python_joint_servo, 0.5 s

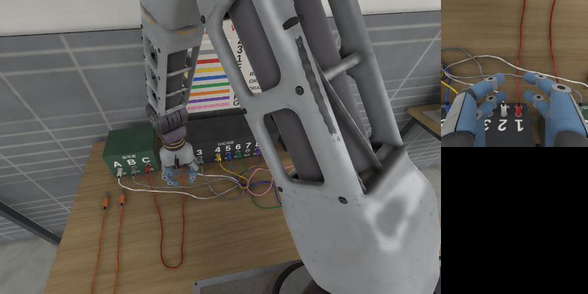R joints -30 35 120 1 26 -64, 647 235 93, -2 0 -100, -5 100 0, 32, tips 18 -24 147, 18 24 147, -18 24 147, -18 -24 147. Torso joints 486. Base. Head -10 47. Camera 251 176 637, 67 -12 -73, -17 -99 0
arm.servo_j([-0.522, 0.617, 2.090, 0.016, 0.454, -1.115])
arm.gripper.move(0.032)
arm.move_thumb(0.018, -0.024, 0.147)
arm.move_index(0.018, 0.024, 0.147)
arm.move_middle(-0.018, 0.024, 0.147)
arm.move_ring(-0.018, -0.024, 0.147)
torso.move(0.486)
base.move(0.000, 0.000, 0.000)
head.move(-0.171, 0.816)

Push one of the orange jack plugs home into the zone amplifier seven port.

arm.servo_j([-0.730, 0.702, 1.884, 0.057, 0.587, -0.952])
